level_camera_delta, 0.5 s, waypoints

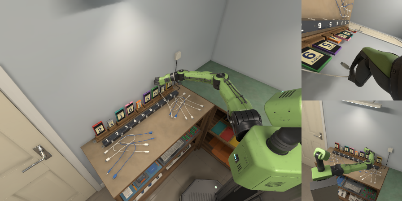R 14 790 999, -70 31 64, -67 1 -74, 0, tips 16 38 108, 19 50 108, 6 46 62, -10 43 55. Base. Camera 1041, -2 72 70, 100 3 0

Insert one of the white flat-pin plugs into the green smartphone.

R489527518514521513501t503512493i503488492m500500501r500500500
